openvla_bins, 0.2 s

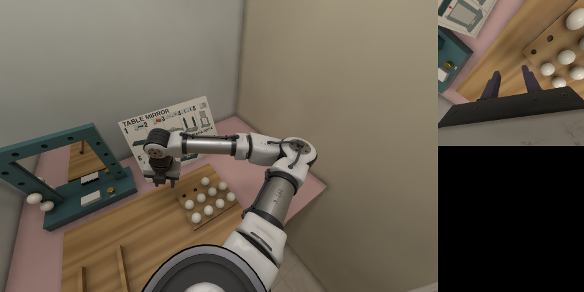R -201 141 602, -17 66 73, 99 11 12, 46. Base. Head -12 44. Camera 662, 0 -71 -70

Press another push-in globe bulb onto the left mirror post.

166 131 130 104 143 128 106 128 128 128 128 128
